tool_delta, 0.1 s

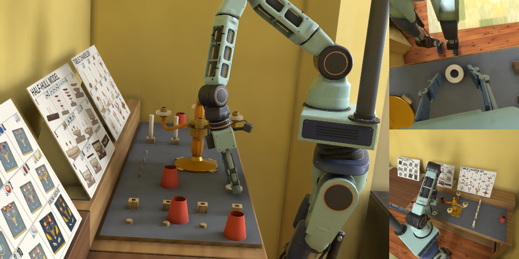R 156 580 1585, 29 96 3, 10 0 -99, 76. Base. Camera 1418, 2 26 97, 100 -6 0

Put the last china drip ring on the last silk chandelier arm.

R501499500500499501467 B500500500
